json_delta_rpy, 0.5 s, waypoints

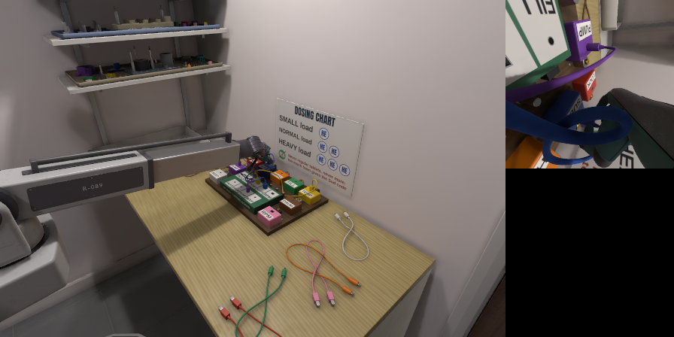R 987 14 76, 71 -25 -66, 28 96 -6, 0, tips 18 37 104, 18 62 104, 7 32 70, -7 29 64, -17 31 56. Base. Camera 127 -765 693, 60 63 -49, 71 -70 -3

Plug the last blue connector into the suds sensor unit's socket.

{"arm": {"position": {"x": -3.5, "y": 0.9, "z": -4.6}, "rotation": {"roll": -0.1, "pitch": 0.2, "yaw": 0.1}, "thumb": {"thumb_x": 4.6, "thumb_y": 29.5, "thumb_z": -26.9}, "index": {"index_x": 7.6, "index_y": -29.3, "index_z": -27.1}, "middle": {"middle_x": 0.0, "middle_y": 0.0, "middle_z": -0.1}, "ring": {"ring_x": -0.3, "ring_y": 0.2, "ring_z": -0.9}, "little": {"little_x": 0.6, "little_y": 0.0, "little_z": 0.4}}}
